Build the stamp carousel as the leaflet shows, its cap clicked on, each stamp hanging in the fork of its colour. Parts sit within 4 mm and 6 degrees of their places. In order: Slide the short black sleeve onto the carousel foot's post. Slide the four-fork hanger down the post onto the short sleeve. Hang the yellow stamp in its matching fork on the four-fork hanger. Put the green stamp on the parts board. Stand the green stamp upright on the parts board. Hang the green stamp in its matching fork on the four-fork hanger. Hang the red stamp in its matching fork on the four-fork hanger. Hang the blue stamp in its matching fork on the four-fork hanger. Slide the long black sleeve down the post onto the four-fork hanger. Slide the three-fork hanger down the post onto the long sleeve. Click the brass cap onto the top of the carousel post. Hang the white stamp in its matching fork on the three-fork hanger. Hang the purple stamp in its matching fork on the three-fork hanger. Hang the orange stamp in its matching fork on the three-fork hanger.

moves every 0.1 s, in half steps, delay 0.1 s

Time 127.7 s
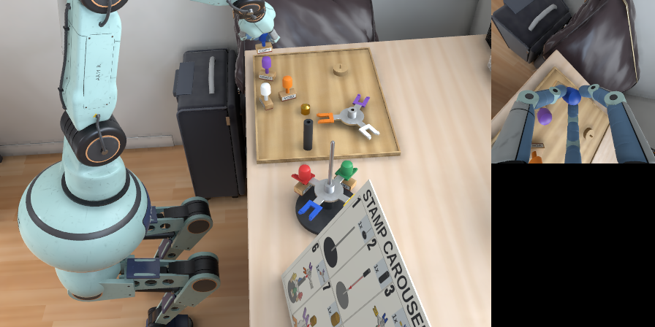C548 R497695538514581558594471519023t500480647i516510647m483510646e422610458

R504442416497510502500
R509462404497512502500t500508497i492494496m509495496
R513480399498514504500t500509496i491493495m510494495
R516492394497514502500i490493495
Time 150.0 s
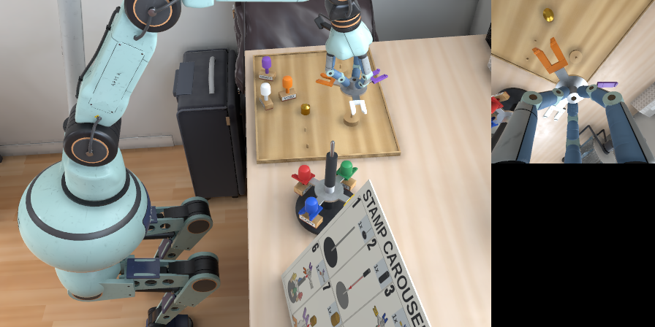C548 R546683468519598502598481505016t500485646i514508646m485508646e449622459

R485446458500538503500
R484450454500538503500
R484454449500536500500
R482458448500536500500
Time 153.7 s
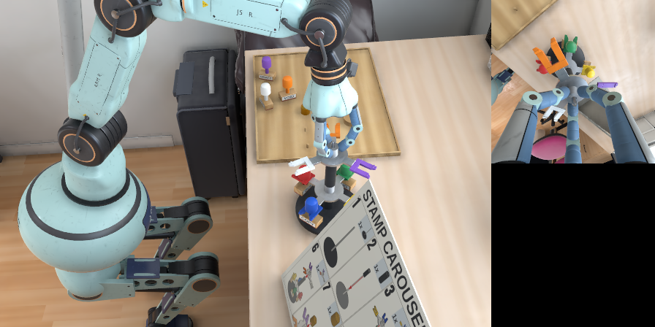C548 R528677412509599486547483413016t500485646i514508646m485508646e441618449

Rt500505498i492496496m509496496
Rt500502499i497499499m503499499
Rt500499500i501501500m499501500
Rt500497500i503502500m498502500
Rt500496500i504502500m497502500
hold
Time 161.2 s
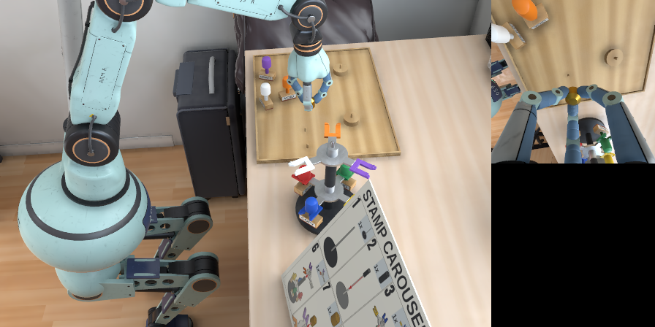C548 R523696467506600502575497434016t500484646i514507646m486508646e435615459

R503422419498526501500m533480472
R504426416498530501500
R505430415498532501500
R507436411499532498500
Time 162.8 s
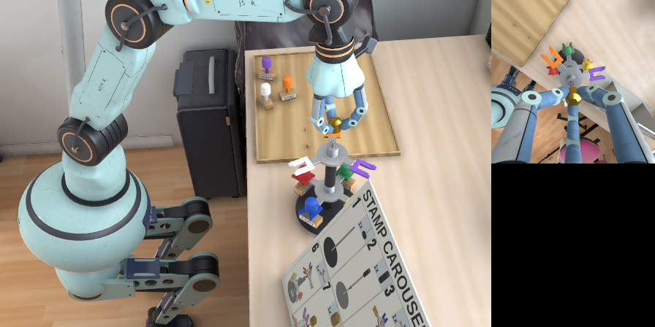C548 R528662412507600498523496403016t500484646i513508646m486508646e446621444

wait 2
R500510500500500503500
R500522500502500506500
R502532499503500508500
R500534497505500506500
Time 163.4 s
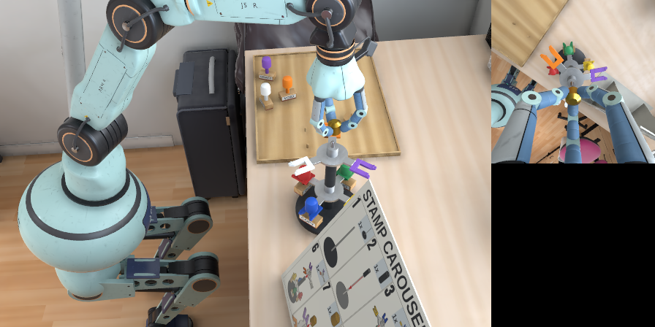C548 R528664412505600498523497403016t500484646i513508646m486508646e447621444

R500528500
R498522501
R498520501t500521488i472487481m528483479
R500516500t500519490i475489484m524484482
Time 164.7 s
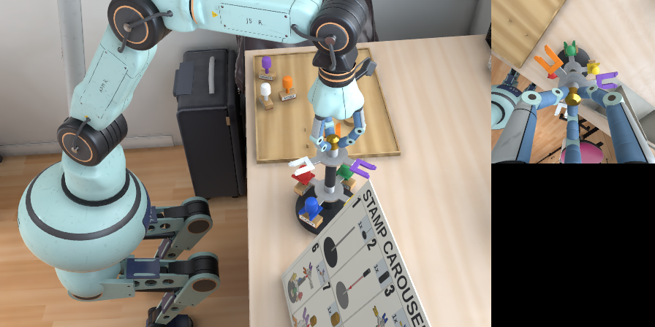C548 R528674412503600500523500403016t500484646i513508646m485508646e447622444

R500528500t500527483i468480473m533481473
hold
hold
hold
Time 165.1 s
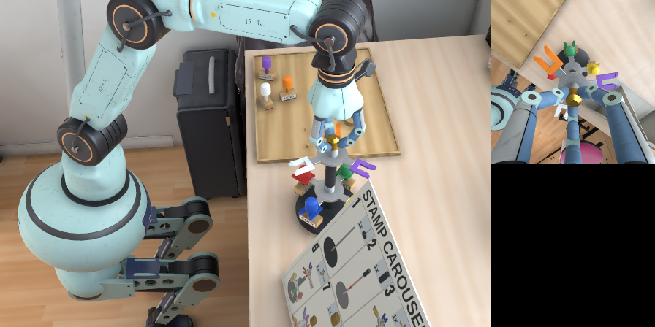C548 R528674412503600500523499403015t500485645i513508645m485508645e447621444

R502518499
R502510499
R500502500
R500496500
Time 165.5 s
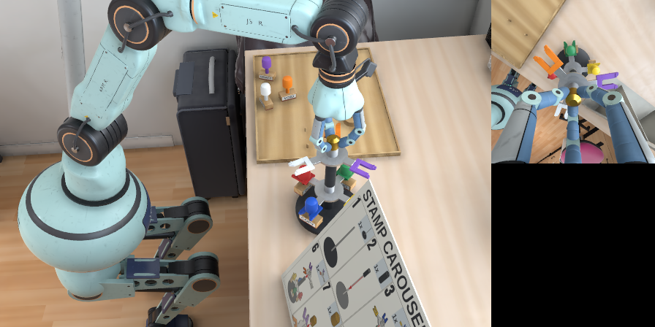C548 R528674412502600500523500403015t500485645i513507645m485508645e447622444

R500494500
Rt500521488i473485480m528484480
R500494500500500500500
Rt500524486i470483477m531483477
Rt500527483i467482473m534481473
hold
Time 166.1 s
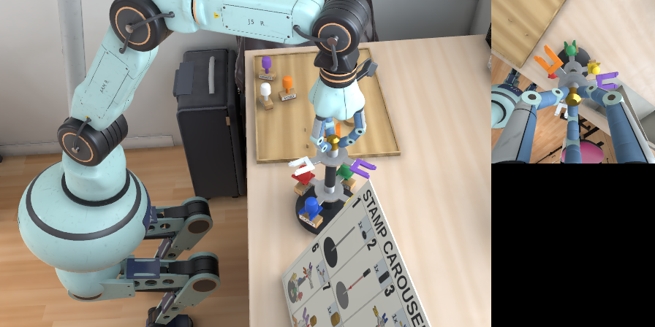C548 R528673412502600501523500403016t500484646i514507646m485508646e448622444

Rt500521488i474486481m527485481
Rt500507497i490495495m510494495
Rt500499500i501500500m499500500
R500496500t500497500i503501500m498501500
Rt500495500i504502500m496502500
Rt500493500i506504500m495503500
Rm495503500
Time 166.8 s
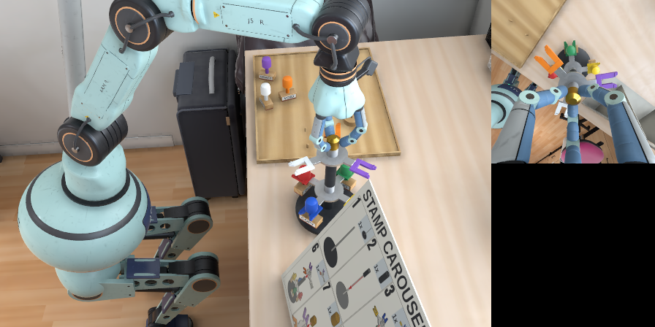C548 R528673412502600501523500403024t500480646i517509646m481510646e448622444

Rm498502500
hold
hold
R500486500t500497500i503502500m498502500
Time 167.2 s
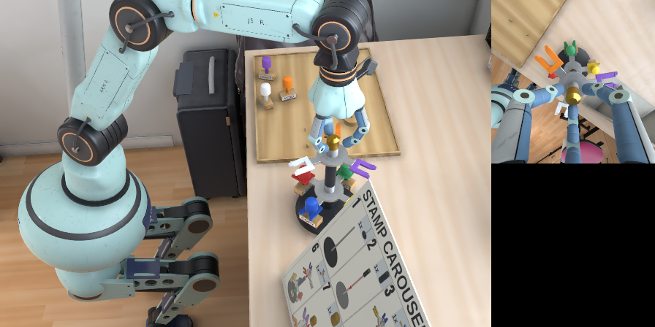C548 R528673412502600501523500403033t500475646i521512646m478513646e448622444

R498470504t500496500i504503500m497502500
R489462521499498496500i503502500
R480462546498494491500
R468462573497492487500
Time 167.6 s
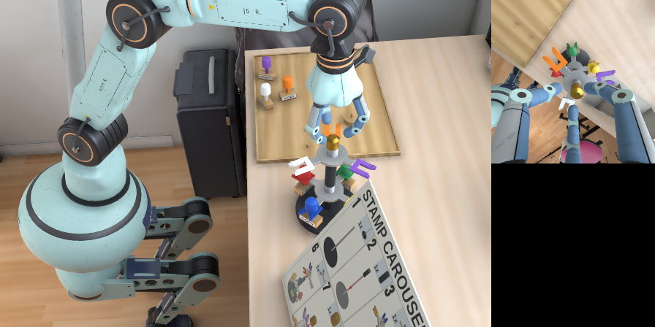C548 R527667415504600500524499403041t500471646i525514646m476514646e446621445

R461470591499490486500
R458486599499488483500
R457506601500488480500
R459526600500486480500
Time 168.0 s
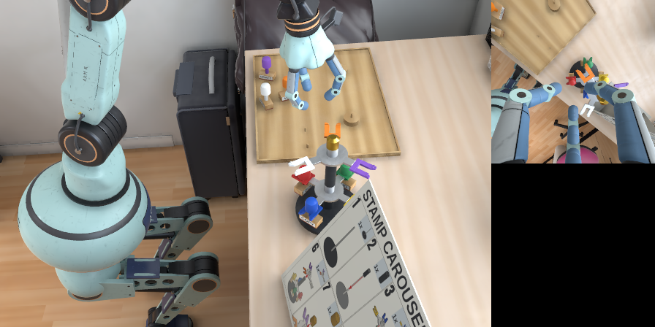C548 R519662434516599499531494405041t500471646i525514646m475514646e429612455

R461540596500486480500
R463550592500486480500
R462556588498486478500
R462560588498486478500
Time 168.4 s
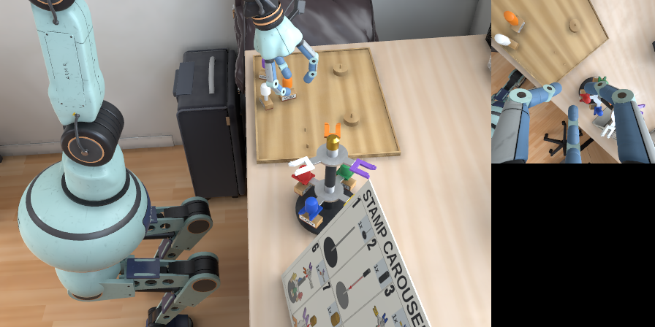C548 R510673458534594500541486410041t500471646i525514646m475515646e403607457

R462558588498486478500
R462560588499484476500
R462560585498482474500
R462564582498484478500
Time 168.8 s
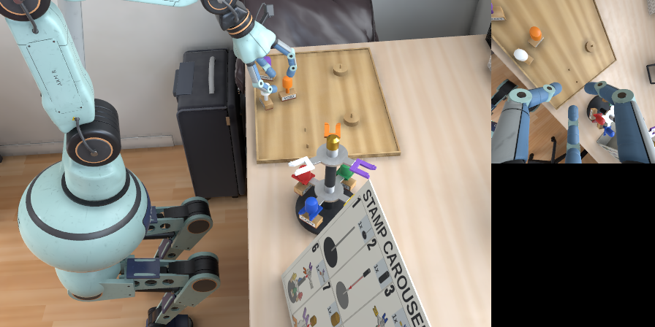C548 R504684474548588503546477414041t500471646i525514646m475515646e394607451

R467568581499488483500
R469568577500492487500
R471560570502494493500
R478546553502498496500
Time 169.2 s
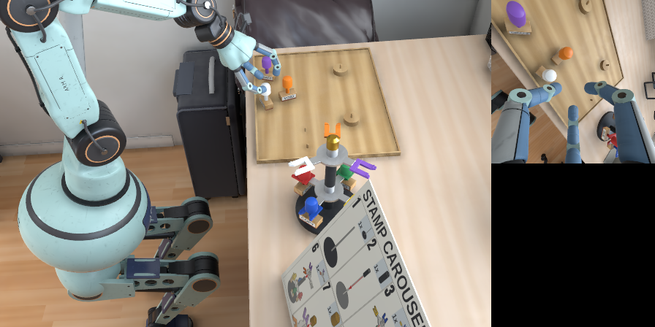C548 R496700493558581507551471419041t500471646i525514646m475515646e399608443

R486530534
R494514515
hold
R500502500
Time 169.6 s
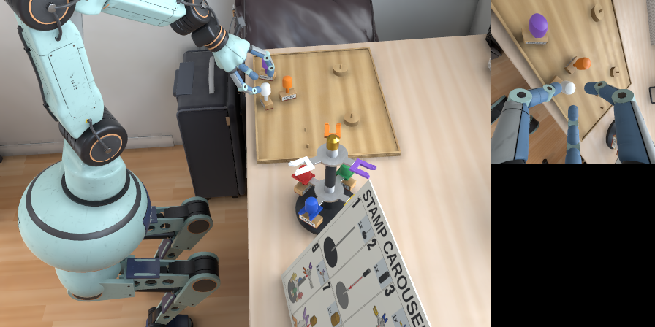C548 R494704498559581507550471419041t500471646i525514646m475515646e403608443

hold
R500500500
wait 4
R506514501500498500500
R512528503
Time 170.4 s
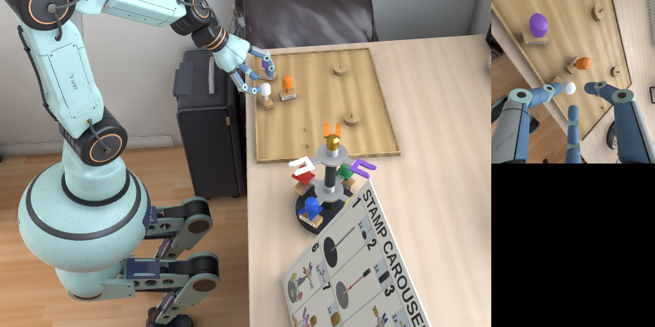C548 R494704498559581507550471419041t500471646i525514646m475515646e404608444

R515536503
R511532501
R506518501
R501506502
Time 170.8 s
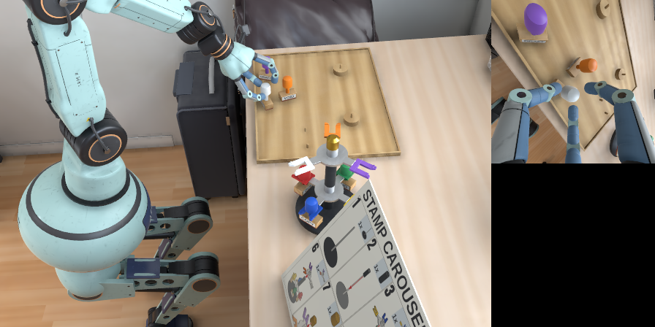C548 R497711499558581508551471419041t500471646i525514646m475515646e409608448

hold
Rt500504500i496498500m504498500
hold
Rt500504500i496498500m504498500
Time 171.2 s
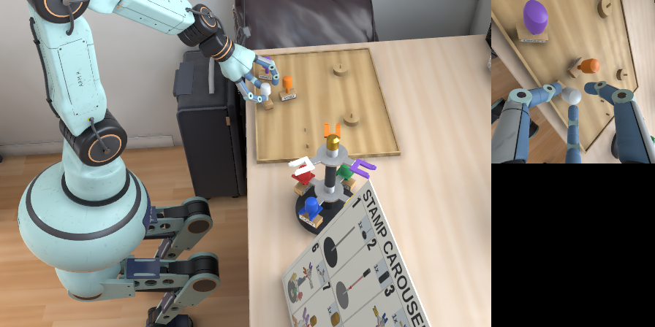C548 R497711499558581508551471419038t500473646i523513646m477514646e409608449

Rt500504500i496498500m504497500
Rt500504500i496498500m504497500
Rt500504500i496498500m504497500
Rt500504500i496497500m504498500
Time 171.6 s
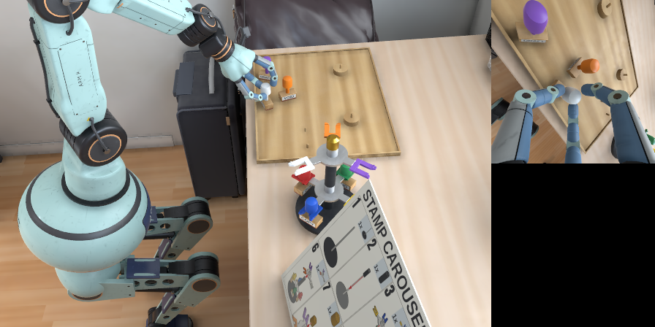C548 R497711499558581508551471419027t500478646i519511646m482511646e409608448

Rt500499500i498499500m501500500
Rt500502499i496498498m504498498
Rt500506498i492495496m508495496
Rt500509496i489494494m511493494
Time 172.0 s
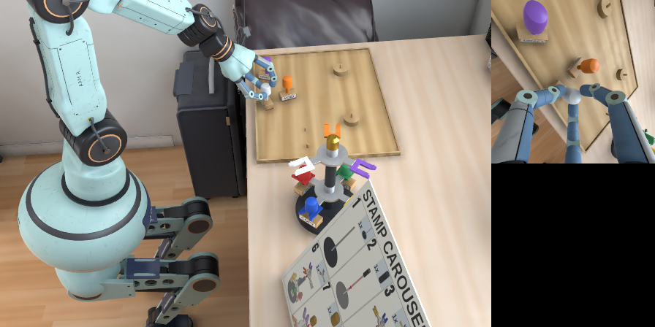C548 R497711499558581508551471419024t500479646i517510646m483510646e409608448

hold
Rm510494495
Rt500507497i491495496
hold
R502498499
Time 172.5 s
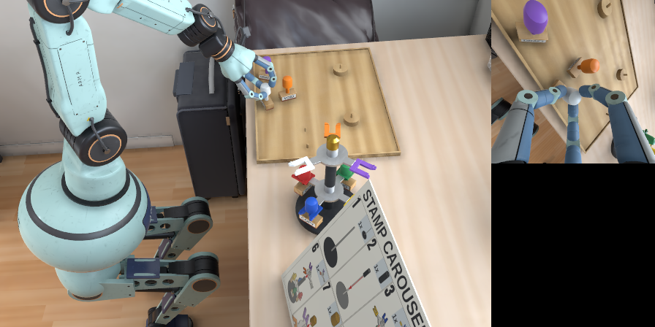C548 R497711499558581508551471419022t500480646i516510646m483510646e409608448

R504486495
R507474489
R520458474
R538448458498500501500
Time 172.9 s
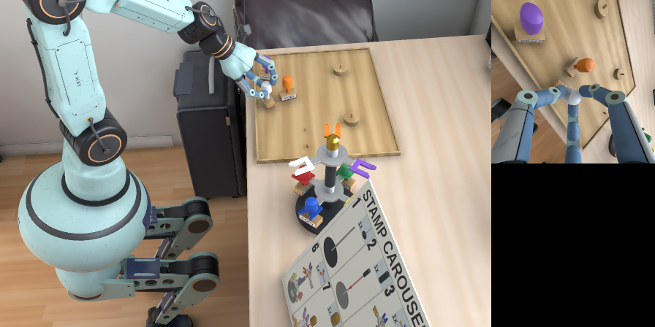C548 R498707497558581508551471419022t500480646i516510646m483510646e405607447

R550440446
R555438440500498500500
R557434436500498500500
R557436436
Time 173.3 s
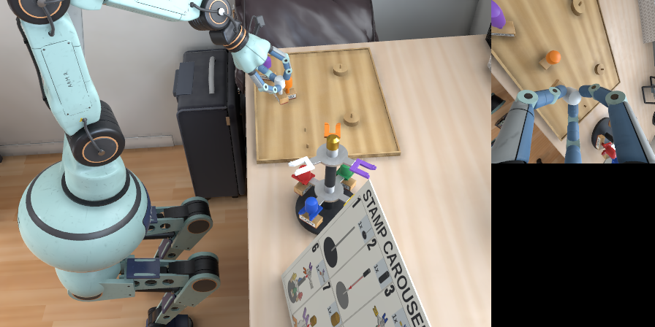C548 R509694485558581508552471419022t500480646i516510646m483510646e400607450

R555438434
R556438432
R552440430500498500500
R546440426
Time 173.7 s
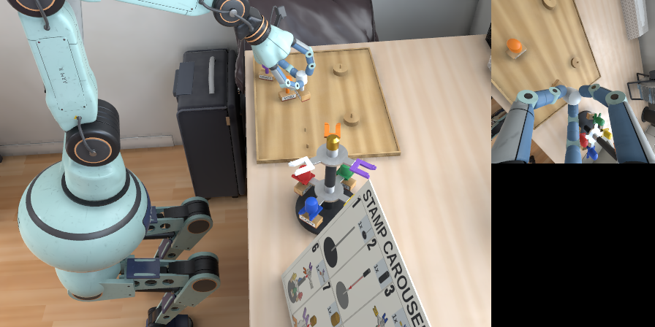C548 R521680470557581508552471420022t500480646i516510646m483510646e402607456

R541440423
R534438420
R525440415m509493495
R514442411500500500500
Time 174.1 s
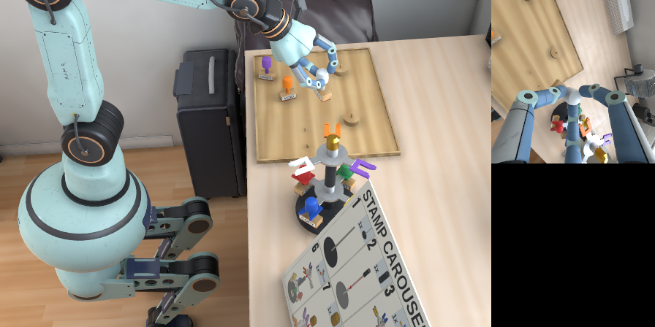C548 R529667453557582508553471420022t500480646i516510646m483510646e408608459

R500448412
R486452410498498501500
R470458409
R459464408
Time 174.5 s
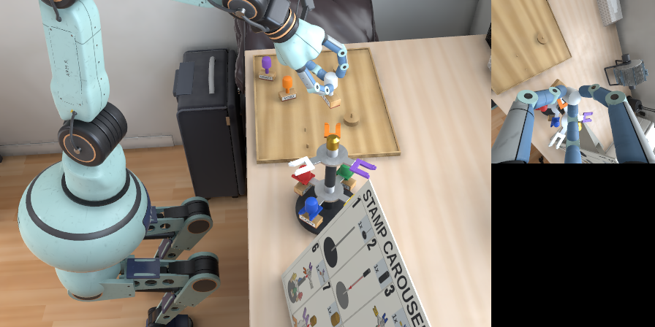C548 R527656434556582509554472421022t500480646i516510646m483509646e412608461

R447474415
R438484419
R429496421498500501500
R427506425
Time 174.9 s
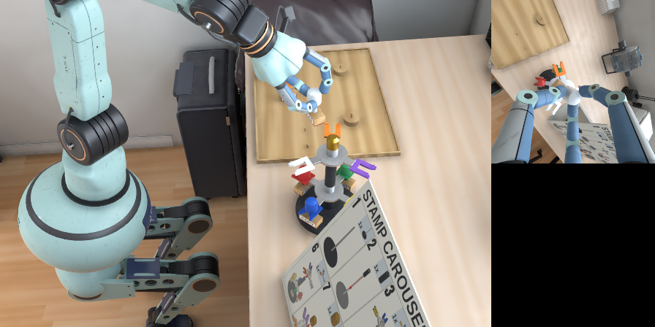C548 R515651415556582509554471421022t500480646i516510646m483509646e413609464

R427524432500498503500
R433540440
R451558457
R471570472
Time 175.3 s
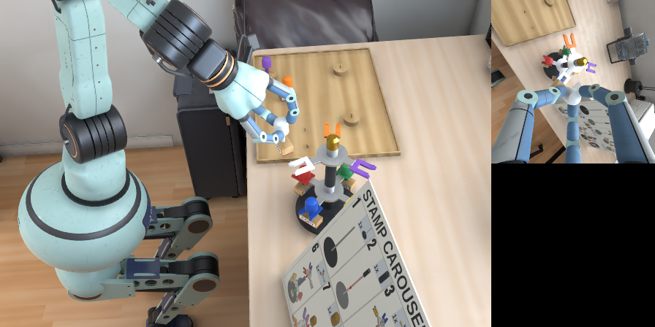C548 R501657401556582510555472422022t500480646i516510646m483509646e415609465

R494578489
R513578500i492494496
R521558507
R519536508
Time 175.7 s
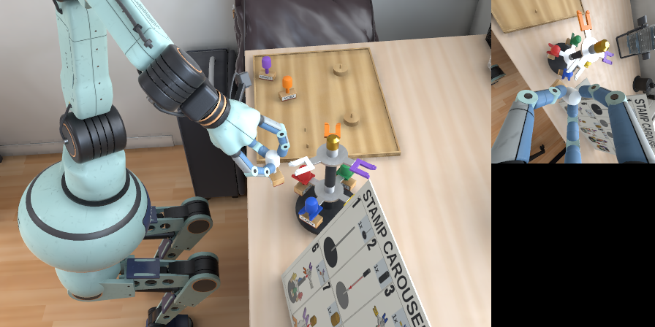C548 R500673399555583510556472422022t500480646i516509646m483509646e416609463

R511516507498498501500
R504506502
R500500500500500500500
hold
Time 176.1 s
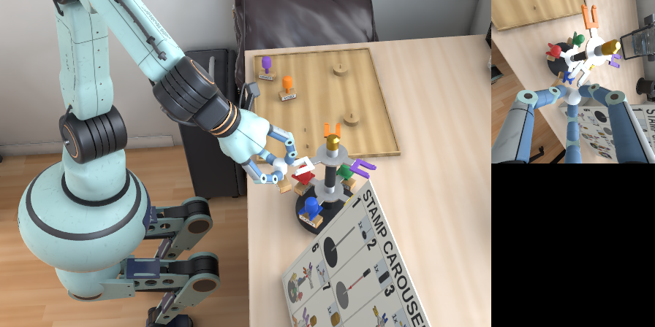C548 R502676400555583509556472422022t500480646i516509646m483509646e416609462

hold
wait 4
R511502504500500503500
R523504510499500506500
R533504513499500506500
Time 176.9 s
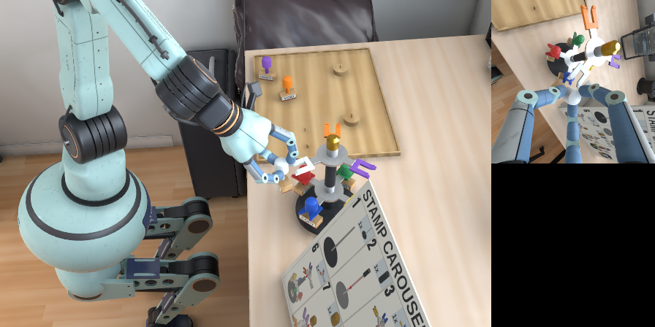C548 R505677401553584509557473422022t500480646i516509646m483509646e417609461

R534502514499498506500
R535502516
R531504514
R520506510
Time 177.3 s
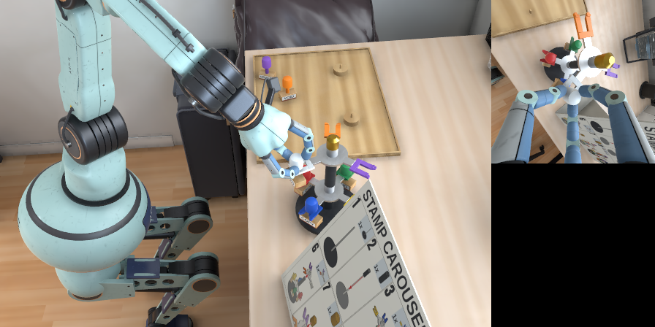C548 R512677405551586509558474423022t500480646i516509646m483509646e419609458

R511510504
hold
hold
Ri493495497
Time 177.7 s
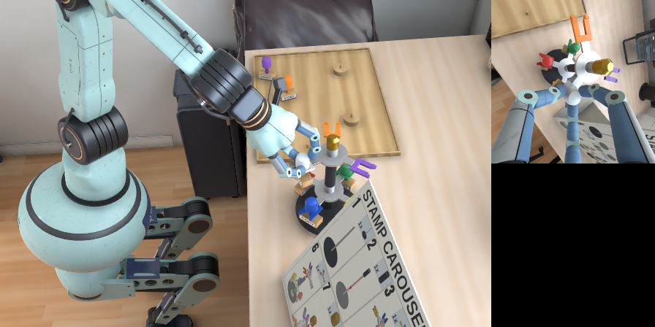C548 R513678405551585509558474423022t500480646i516509646m483509646e419610458

hold
Rt500506498i494497498m507495497
Rt500502499i498499499m502498499
Rt500499500i501500500m499500500
R500502500t500497500i503501500m497501500
Rt500497500i503502500m497501500
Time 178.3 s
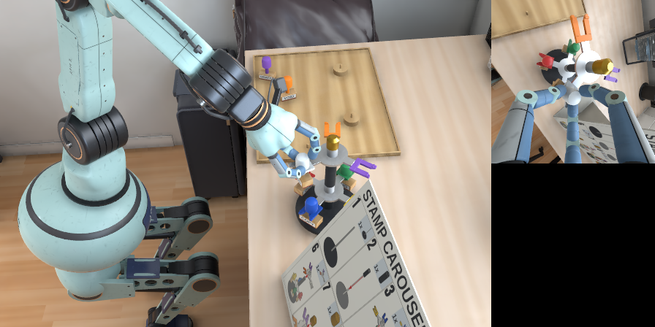C548 R513679405551585509558474423025t500478646i517509646m482510646e419610458

Rm498501500
Rt500500499i501501500m498501500
Rt500501500
Rm498501500
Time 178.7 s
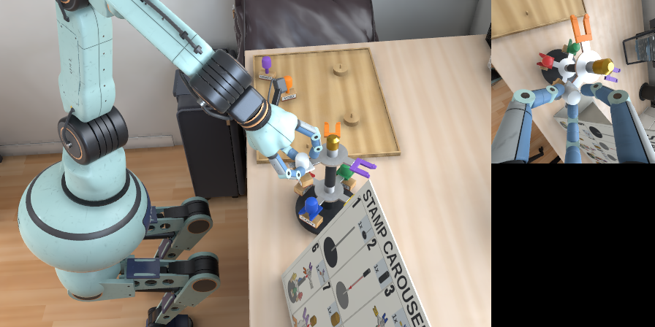C548 R513679405551585509558474423029t500476646i520511646m481510646e419610458

hold
Rm498501501
Rm498501501
hold
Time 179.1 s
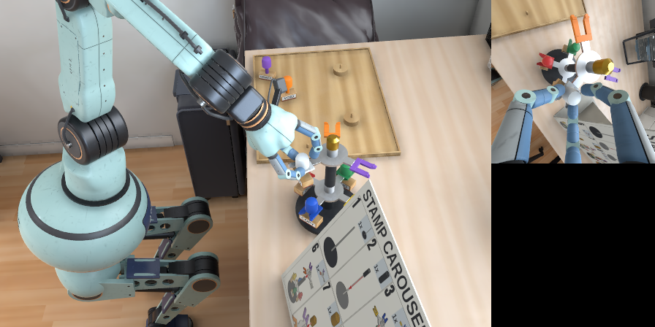C548 R513679405551585509558474423029t500477646i520511646m480511646e419610458

R500498500t500497500i503502500m494502501
R497486500t500496500i504502500m493503501
R493472501t500495500i504503500m492504501
R492460509500496500500i503502500m497502500
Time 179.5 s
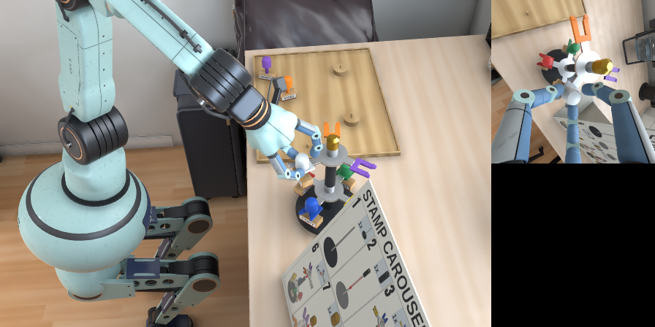C548 R513677405551586509558474423037t500474646i522513646m475513647e419609459

R494452522500492500500m500501500
R500450548502486499500m502500500
R504452573503480500500i501501501
R510468591503474500500
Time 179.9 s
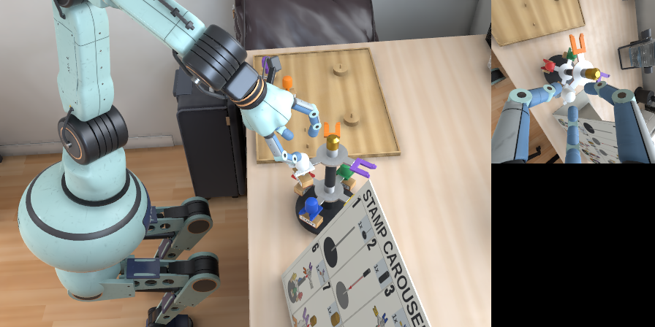C548 R512668411551585513562474426042t500472646i525514646m474515647e416609461

R516486599503470500500
R518508602502470499500
R517526601503470498500
R515538597504468499500
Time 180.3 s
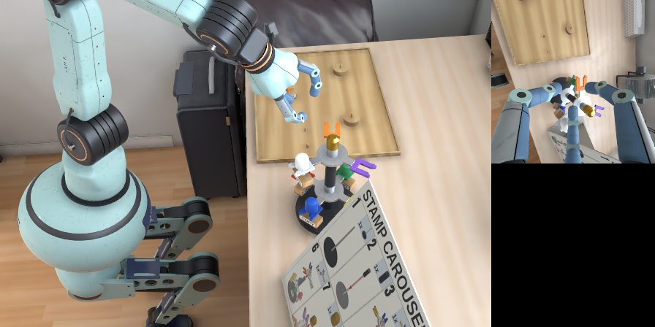C548 R515664432547585523576475440042t500471646i525515647m475515647e412608463

R513544596504468499500
R507548598503470498500
R500546598503472498500
R493544596503474498500
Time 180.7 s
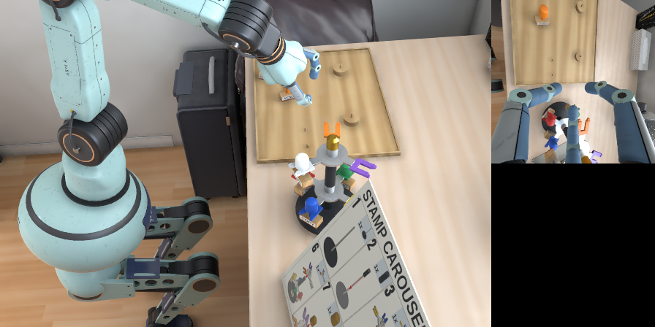C548 R517674456540584536588475461042t500471646i525515647m475515647e411608460

R489542597503474498500
R483540599503476498500
R478538596503478498500
R472538595502478496500
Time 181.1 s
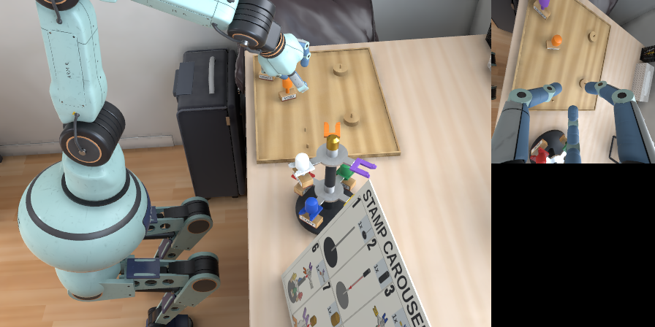C548 R515682475535583543593474475042t500471646i525515647m475515647e410608459

R469538594502480496500
R467540594502482499500
R467542591502484499500
R464544591503486498500
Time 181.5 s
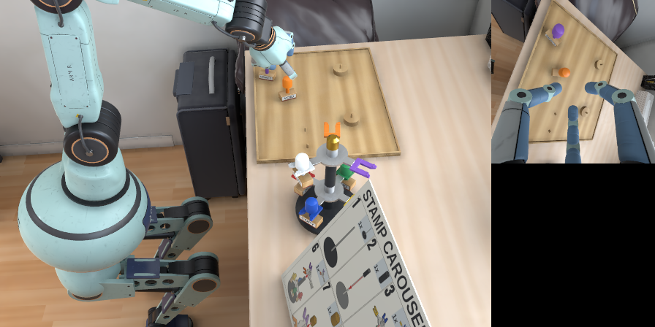C548 R507692498529582549596472491042t500471646i525515647m475515647e410608455

R463544589503488498500
R465542585502490499500
R469536577502492499500
R475526560503494500500
